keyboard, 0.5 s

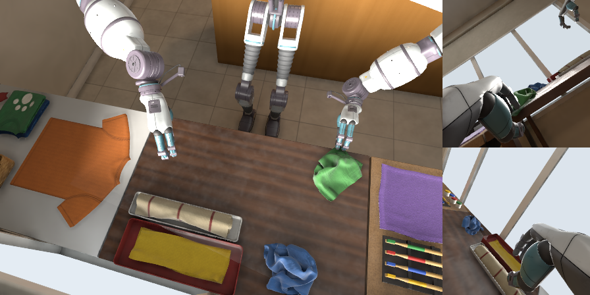R -210 769 396, 5 94 -33, 14 -33 -93, 40, tips 22 28 153, 30 88 154, 6 88 154. L 414 1033 518, -23 63 -74, 19 78 60, 35, tips 21 -31 153, 30 -85 154, 6 -86 155. Base. Camera 1812, -6 89 45, 100 7 0

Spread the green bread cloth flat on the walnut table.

L> a1 f1 s1 k3 j1
